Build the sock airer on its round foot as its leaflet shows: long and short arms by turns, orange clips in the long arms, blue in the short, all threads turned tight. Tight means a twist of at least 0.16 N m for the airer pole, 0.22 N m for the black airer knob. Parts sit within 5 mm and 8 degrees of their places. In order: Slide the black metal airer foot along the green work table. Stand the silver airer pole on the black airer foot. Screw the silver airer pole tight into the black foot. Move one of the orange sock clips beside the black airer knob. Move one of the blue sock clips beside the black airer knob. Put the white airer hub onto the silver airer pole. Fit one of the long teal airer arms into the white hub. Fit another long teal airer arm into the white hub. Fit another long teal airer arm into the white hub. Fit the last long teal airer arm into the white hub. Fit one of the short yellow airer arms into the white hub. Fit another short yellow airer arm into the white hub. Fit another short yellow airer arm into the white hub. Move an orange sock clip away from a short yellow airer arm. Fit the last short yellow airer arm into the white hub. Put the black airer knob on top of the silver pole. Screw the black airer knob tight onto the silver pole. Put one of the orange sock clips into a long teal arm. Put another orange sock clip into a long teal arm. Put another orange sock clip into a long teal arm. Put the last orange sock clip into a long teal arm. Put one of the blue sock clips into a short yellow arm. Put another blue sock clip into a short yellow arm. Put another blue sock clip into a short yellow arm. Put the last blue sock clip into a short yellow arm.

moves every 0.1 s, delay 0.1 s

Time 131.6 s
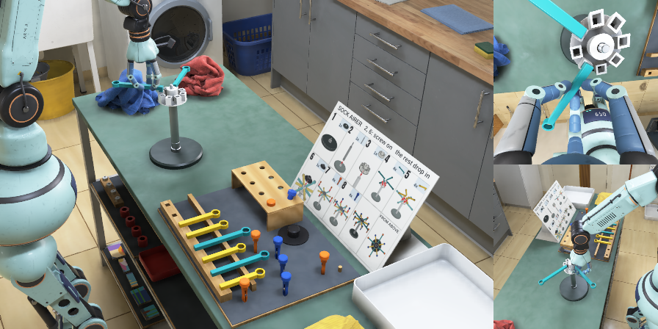C534 R428730692507600499488500401020t500484647i516509647m483508647e374616644

R500502500
hold
hold
Rt500505498i500501500m500501500
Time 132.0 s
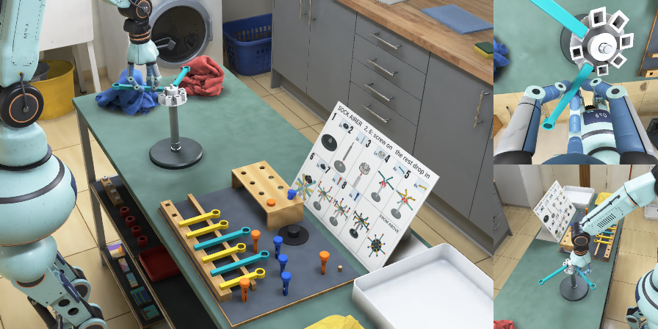C534 R428731692507600499488500401020t500484647i516509647m483508647e374616644

Rt500501500i499500500m500499500
Rt500498500i502501500m498501500
R500498500t500495500i504501500m496501500
R500489499t500493499i505502499m495502499
